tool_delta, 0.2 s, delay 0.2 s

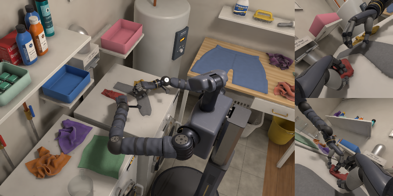R 9 1310 1319, -66 70 -28, -64 -72 -26, 41, tips 15 19 125, 21 75 126, 4 75 125, -13 75 122, -28 77 109. L -83 1352 1264, -4 93 35, 11 36 -93, 13, tips 15 -34 123, 21 -62 125, 4 -63 125, -13 -60 122, -27 -62 109. Base. Camera 2224, 4 71 70, 100 -6 0

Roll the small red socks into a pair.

R500500500500500500499t500500500i500499500m500500500r500499500l500500500 L501496497473500500487t500492498i500504499m500503500r500501500l500501500 B500500500
